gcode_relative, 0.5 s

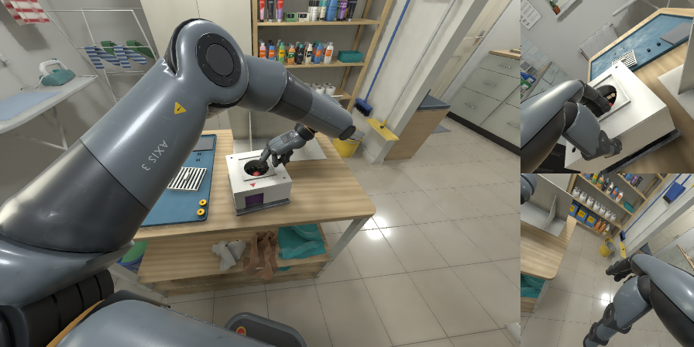R 381 -418 372, 1 0 -100, 100 0 1, 96, tips 17 -13 122, 29 106 123, 6 107 125, -18 107 121. L 569 82 114, -1 10 -99, 51 -86 -9, 44, tips 17 -16 123, 26 -77 125, 6 -77 125, -14 -43 56. Base. Head 15 45. Camera 129 20 512, 68 18 -71, 25 -97 0

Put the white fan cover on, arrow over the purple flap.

T2 G91 G1 X0.4 Y0.0 Z-6.2 A0.5 B-1.0 C0.5 S28.8
